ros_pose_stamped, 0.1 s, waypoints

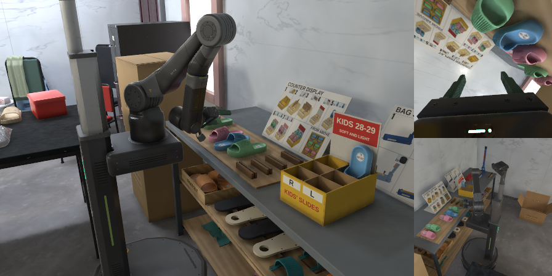R 370 -65 177, 93 30 -23, -38 71 -60, 82. Base. Camera -251 -1360 621, 37 86 -35, 91 -40 -4
pose: {position: {x: 0.3701, y: -0.0652, z: 0.1775}, orientation: {x: -0.366, y: 0.692, z: -0.107, w: 0.613}}
gripper: {position: 0.0815}
base: {forward: 0.0000, left: 0.0000, turn_left: 0.000}

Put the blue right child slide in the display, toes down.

pose: {position: {x: 0.3735, y: -0.0488, z: 0.1670}, orientation: {x: -0.276, y: 0.750, z: -0.061, w: 0.598}}
gripper: {position: 0.0816}
base: {forward: -0.0001, left: -0.0001, turn_left: 0.000}
